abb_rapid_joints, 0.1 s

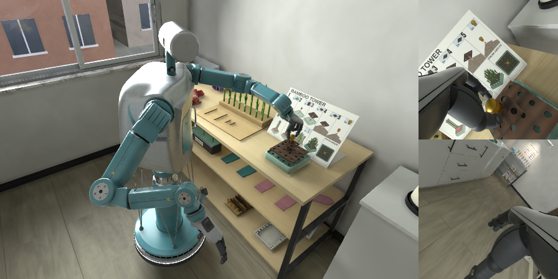R joints -30 42 35 129 29 -74 41, 324 -502 58, -1 -1 -100, 82 -58 0, 96, tips 15 -12 123, 21 106 124, 4 106 125. L joints 89 10 -83 64 43 -90 88, 650 103 160, 0 0 -100, -82 -57 0, 18, tips 15 -24 124, 15 -70 125, 6 -43 74. Torso joints 296. Base. Camera 372 -1024 879, -10 81 -57, 99 14 2
T_ROB_R: MoveAbsJ [-30.4,41.6,35.2,129.0,29.1,-74.1,40.8], vmax, fine, tool0;
T_ROB_R: g_MoveTo 96.0;
T_ROB_R: Set_thumb [15.0,-12.1,123.1];
T_ROB_R: Set_index [21.2,105.7,124.2];
T_ROB_R: Set_middle [4.0,106.3,125.3];
T_ROB_L: MoveAbsJ [89.3,9.7,-82.9,63.9,43.3,-90.2,87.9], vmax, fine, tool0;
T_ROB_L: g_MoveTo 18.1;
T_ROB_L: Set_thumb [15.1,-23.7,124.4];
T_ROB_L: Set_index [15.2,-70.5,125.4];
T_ROB_L: Set_middle [6.1,-43.2,73.8];
Set_torso [295.5];
Set_base [0.0,0.0,0.0];

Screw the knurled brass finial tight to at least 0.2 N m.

T_ROB_R: Set_thumb [15.0,-12.0,123.1];
T_ROB_R: Set_index [21.2,105.6,124.3];
T_ROB_L: MoveAbsJ [89.4,9.7,-82.8,63.4,43.3,-89.9,87.5], vmax, fine, tool0;
T_ROB_L: g_MoveTo 17.6;
T_ROB_L: Set_thumb [14.9,-23.6,124.4];
T_ROB_L: Set_index [15.1,-70.0,125.4];
T_ROB_L: Set_middle [6.0,-43.4,74.2];
